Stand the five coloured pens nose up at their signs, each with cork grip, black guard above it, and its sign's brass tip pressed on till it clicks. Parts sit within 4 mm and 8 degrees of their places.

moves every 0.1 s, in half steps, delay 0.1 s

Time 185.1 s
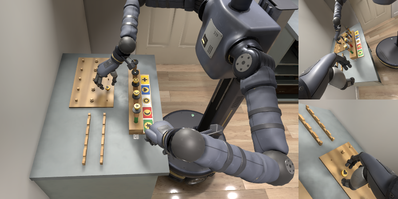C551 R465700434500600500409500459036t515521625i524572626m506572625r490540566l478539559e495635524 L522657336500600500541500409031t515476624i524430625m506430625r490460566l479461560e599644314

Rt500506500i500496500m500495500
Rt500505500
Rt500505499i500496499m500497499
Rt501510497i499492498m500495498r500501498l500500498
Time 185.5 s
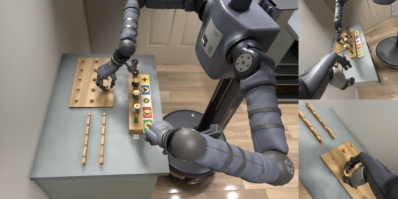C551 R465702434500600500409500459020t515529625i524563626m506563626r490540566l478539559e495637523 L522657336500600500541500409031t515476624i524430625m506430625r490460566l479461560e599644314

Rt501512496m500494497r500500497l501500497
Rt501509497i499494498m500495498
Rt500507498i499495498m500497499r500500497l501501497
Rr500500497
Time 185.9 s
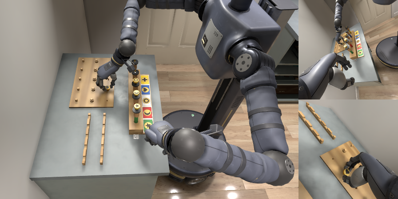C551 R465702434500600500409500459017t515530624i524562626m506562625r490540563l479539557e495637523 L522657335500600500541500409031t515476624i524430625m506430625r490460566l479461560e599644314

R502496501t501511497i499494498m500496498r500500497l500500498
R502476501t502513496i499493498m500494498r500500497l500500498
R504452501t502514496i499492498l500500498
R514428501t502515496i499491498m499493498r500501497l500501498e496458505
